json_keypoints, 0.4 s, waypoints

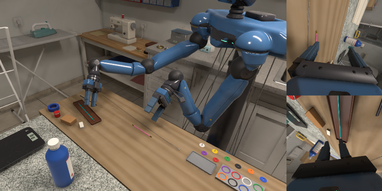R 776 7 924, 21 70 -68, -73 -36 -59, 31. L 495 205 964, 66 49 -57, 46 34 82, 94. Camera 718 875 1517, -22 -81 -54, -97 24 4
{"right": {"points": [750.9, -76.9, 1006.3, 794.5, 16.1, 939.4, 757.4, -2.0, 909.4]}, "left": {"points": [415.8, 146.3, 1032.1, 521.4, 224.2, 1011.2, 469.5, 185.9, 917.2]}}

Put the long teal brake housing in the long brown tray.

{"right": {"points": [731.1, -82.6, 1061.4, 797.0, 21.2, 1011.9, 715.4, -19.4, 946.0]}, "left": {"points": [416.1, 146.5, 1032.6, 521.5, 224.4, 1011.0, 469.3, 185.7, 917.4]}}
